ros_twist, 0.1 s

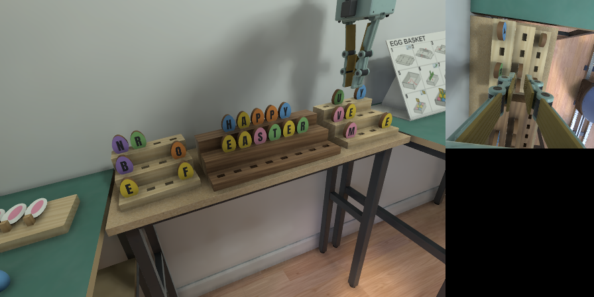R 912 -352 984, 0 1 -100, -100 1 0, 20. Base. Camera 370 234 1144, 86 -24 -44, -32 -94 -11

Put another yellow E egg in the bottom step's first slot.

twist: {linear: {x: 0.004, y: -0.010, z: -0.016}, angular: {x: 0.00, y: 0.00, z: 0.00}}
gripper: {position: 0.020}
cmd_vel: {linear: {x: 0.000, y: 0.000}, angular: {z: 0.00}}
